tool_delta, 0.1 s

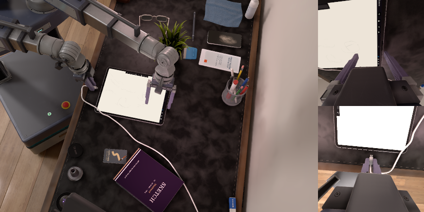R -220 1259 663, 20 98 -4, -20 0 -98, 10. L 49 1252 588, -10 95 -30, 98 5 -19, 80. Camera 1274, 4 91 42, 100 -4 0

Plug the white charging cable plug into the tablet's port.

R502500501500500500490 L500499503500505501500
